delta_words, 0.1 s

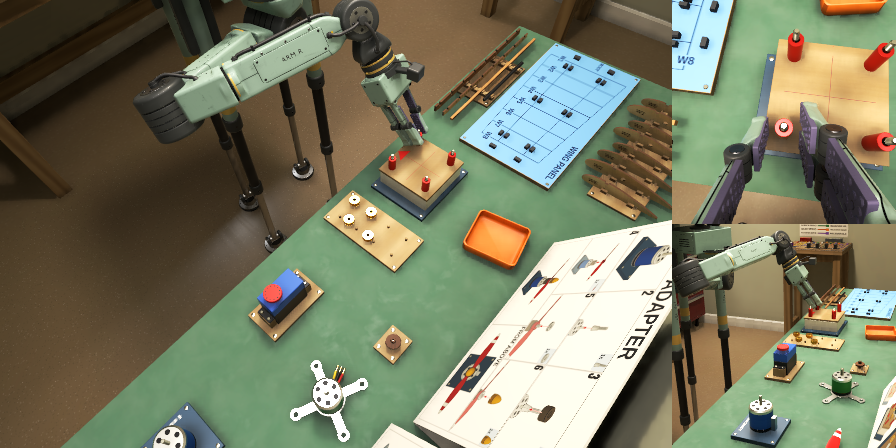R 106 706 650, 45 83 -32, -58 0 -81, 26. Camera 1648, -7 85 53, 100 8 0

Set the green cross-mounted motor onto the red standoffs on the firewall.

R up 9
